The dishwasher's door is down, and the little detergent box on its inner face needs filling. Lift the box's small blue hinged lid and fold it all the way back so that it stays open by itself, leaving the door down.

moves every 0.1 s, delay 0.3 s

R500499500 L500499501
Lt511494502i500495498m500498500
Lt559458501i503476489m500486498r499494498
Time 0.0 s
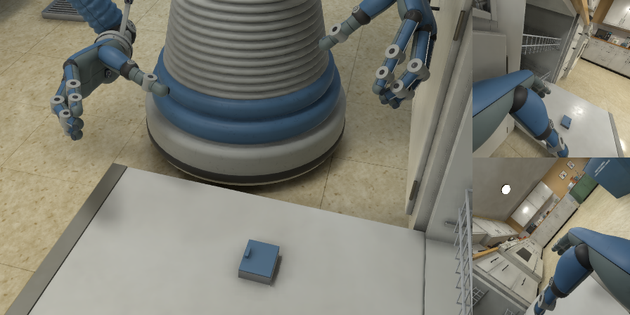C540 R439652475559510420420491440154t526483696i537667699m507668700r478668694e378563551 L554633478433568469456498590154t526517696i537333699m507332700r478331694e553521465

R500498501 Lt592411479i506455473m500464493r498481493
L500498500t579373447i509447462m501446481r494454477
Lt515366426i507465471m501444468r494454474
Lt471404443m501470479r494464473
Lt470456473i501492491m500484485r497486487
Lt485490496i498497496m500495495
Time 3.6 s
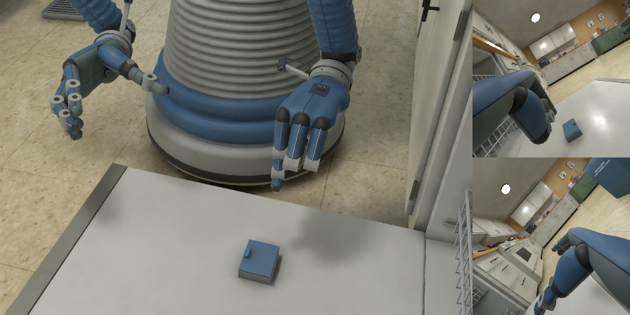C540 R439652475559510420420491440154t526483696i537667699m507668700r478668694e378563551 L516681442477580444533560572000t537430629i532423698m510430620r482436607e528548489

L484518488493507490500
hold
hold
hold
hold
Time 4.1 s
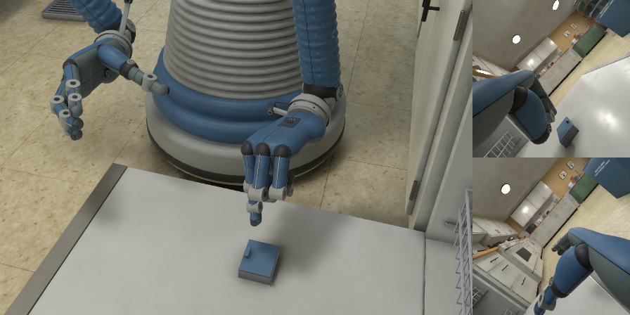C540 R439652475559510420420491440154t526483696i537667699m507668700r478668694e378563551 L507693433485574434555561557000t537430629i532423698m510430620r482436607e529558497

hold
hold
hold
L501498500
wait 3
L490512499
L479525498
L474537497
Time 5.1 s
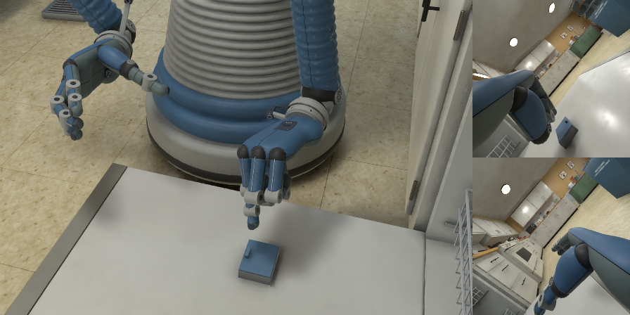C540 R439652475559510420420491440154t526483696i537667699m507668700r478668694e378563551 L507693434485574435556561557000t537430629i532423698m510430620r482436607e529558497

L477537498
L488531499
L496523499500500500500
L501513500
hold
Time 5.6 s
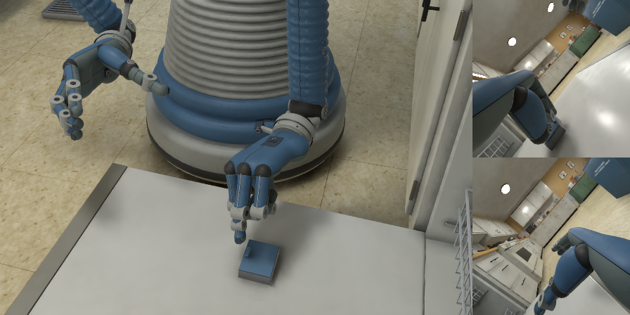C540 R439652475559510420420491440154t526483696i537667699m507668700r478668694e378563551 L499705432485574435556561557000t537430629i532423698m510430620r482436607e536571509

hold
hold
hold
hold
L503498500
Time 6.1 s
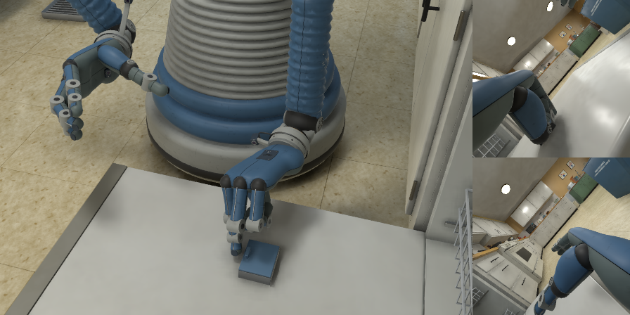C540 R439652475559510420420491440154t526483696i537667699m507668700r478668694e378563551 L499710432485574435556561557000t537430629i532423698m510430620r482436607e540576514

L505498499
L507498499
L507499498
L507499499
L508498498
L500498500
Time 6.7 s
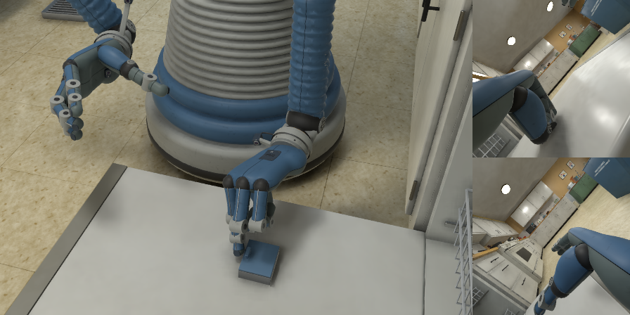C540 R439652475559510420420491440154t526483696i537667699m507668700r478668694e378563551 L500710431485574435556561557000t537430629i532423698m510430620r482436607e541576514

hold
hold
hold
hold
L501498501
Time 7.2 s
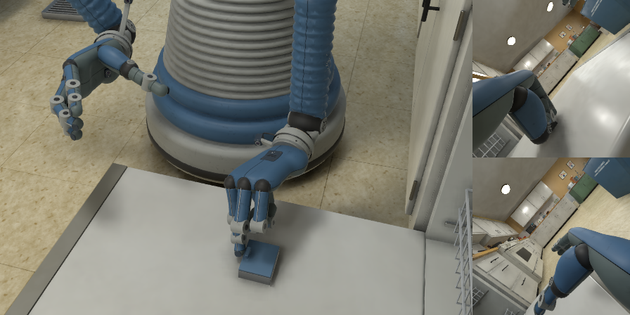C540 R439652475559510420420491440154t526483696i537667699m507668700r478668694e378563551 L500710431485574435556561557000t537430629i532423698m510430620r482436607e541576514

hold
L502497500
L504496500
L505492499
L506487499
L508482497
L510478497i500501500
L513477495
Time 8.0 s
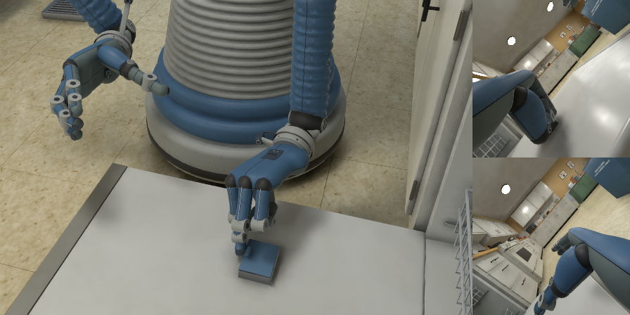C540 R439652475559509420420491440154t526483696i537667699m507668700r478668694e378563552 L501707431485574435556561556000t537430629i532423699m510430620r482436607e539574511

L517478494
L521480493i500502499
L523482493i500502499
L526485492i500501500
L528490491i500499501
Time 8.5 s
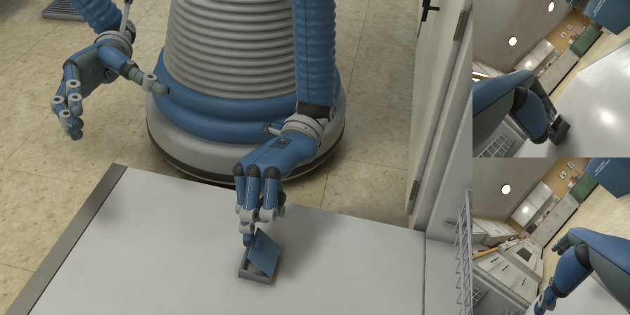C540 R439652475559509420420491440154t526483696i537667699m507668700r478668694e378563551 L506700430485574435556561557000t537430629i532424698m510430620r482436607e534564501

L527494492
L524497492
L519499494
L515499496
L510499498
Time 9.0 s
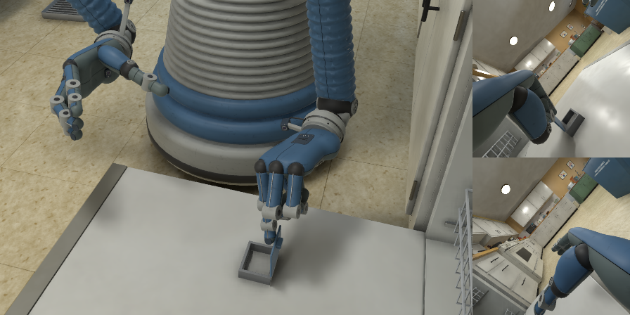C540 R439652475559510420420491440154t526483696i537667699m507668700r478668694e378563551 L517696426485574435556561557000t537430629i532423698m510430620r482436607e537561496

hold
hold
L500498500
L493492504
L486484510
L481471519
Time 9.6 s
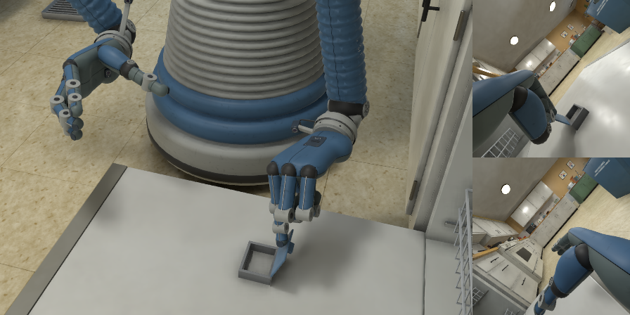C540 R439652475559510420420491440154t526483696i537667699m507668700r478668694e378563551 L520696426485574435556561557000t537430629i532423698m510430620r482436607e540562496

L482461526
L488453530e471460480
L493452532e480460478
L497456529e487466481
L499464524
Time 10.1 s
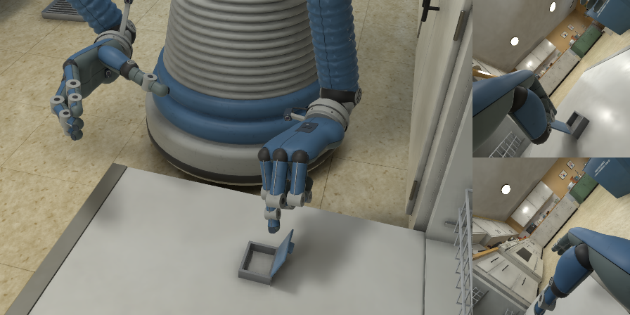C540 R439652475559509420420491440154t526483696i537667699m507668700r478668694e378563551 L515687432486574435556561557000t537430629i532423698m510430620r482436607e529551491

L500477515
hold
hold
hold
hold
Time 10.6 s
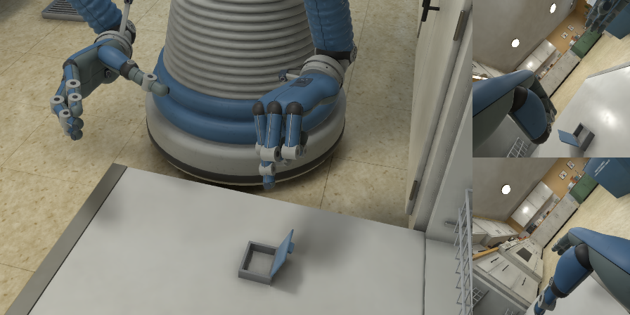C540 R439652475559509420420491440154t526483696i537667699m507668700r478668694e378563552 L514672442486575435556560557000t537430629i532423698m510430620r482436607e525540485

hold
Lt500499503i499495502m500500501
Lt498502527i498476505m499498517r500501507
Lt494529560i496444506m498479552r499496540
Lt492566563i503432502m497432572r496454579
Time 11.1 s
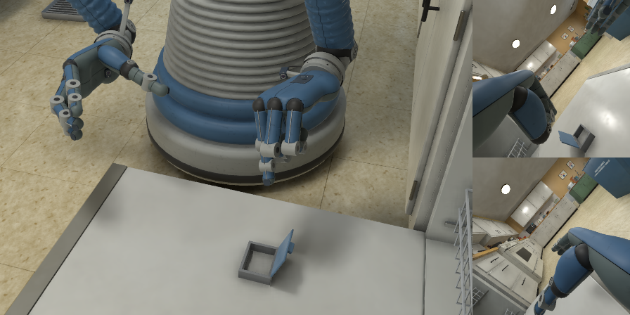C540 R439652475559510420420491440154t526483696i537667699m507668700r478668694e378563552 L514672442485574435556561557000t537430629i532422699m510430620r482436607e525541485

Lt492580537i506443496m498412556r494411575
Lt496552510i505472496m499428524r496412541
Lt498525497i504482495m500468503r501442506
Lt500510497m500488499r502475497
hold
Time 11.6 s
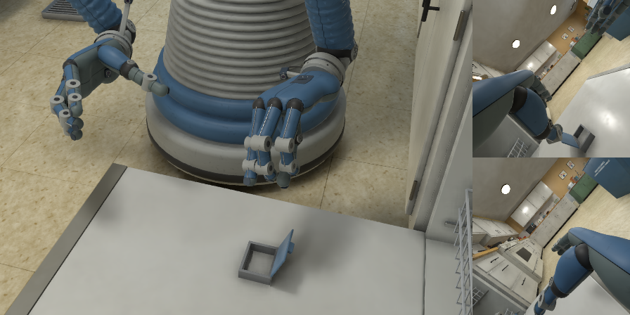C540 R439652475559510420420491440154t526483696i537667699m507668700r478668694e378563552 L514672442485574435556561557139t527508699i535342701m507344701r476357696e525541485

hold
Lr500498500
hold
hold
hold
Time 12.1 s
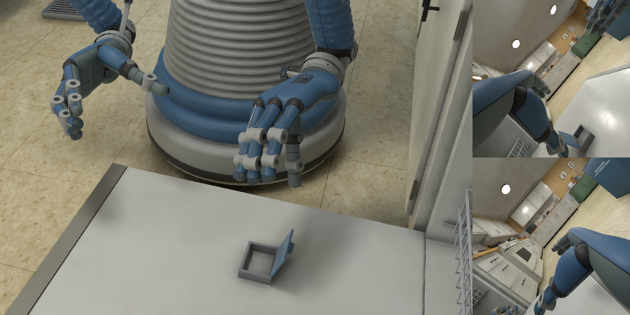C540 R439652475559510420420491440154t526483696i537667699m507668700r478668694e378563552 L514672442485574435556561557154t527518696i537333698m507333700r478332693e525541485

hold
hold
hold
hold
hold
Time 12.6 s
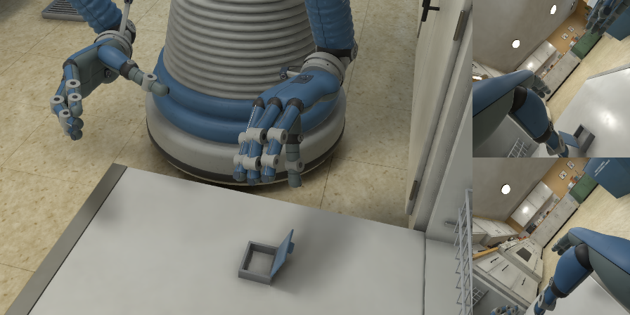C540 R439652475559510420420491440154t526483696i537667699m507668700r478668694e378563552 L514672442485574435556561557154t527518696i537333698m507333700r478331694e525541485

hold
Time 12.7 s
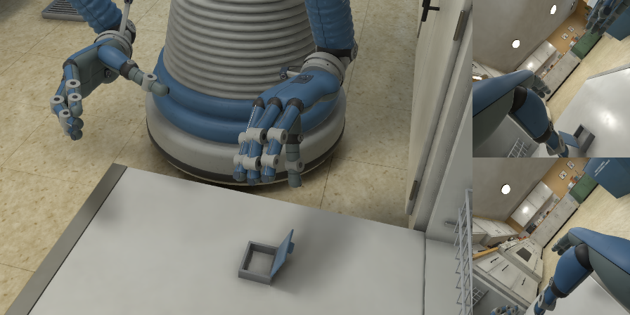C540 R439652475559510420420491440154t526483696i537667699m507668700r478668694e378563552 L514672442485574435556561557154t527518696i537333698m507333700r478331694e525541485

hold
hold
hold
hold
hold
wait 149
done
